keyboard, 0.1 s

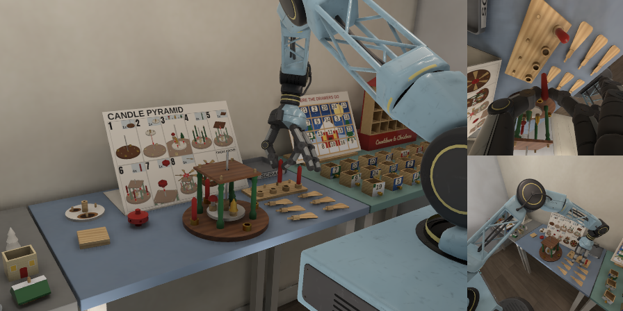R 157 417 1260, -12 94 -32, 86 -6 -51, 8, tips 0 -18 176, 30 106 171, 0 13 178, -30 106 171. Camera 534, 1 30 95, 100 -3 0

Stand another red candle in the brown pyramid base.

> a14 r1 s21 x8 index 0 -2 1
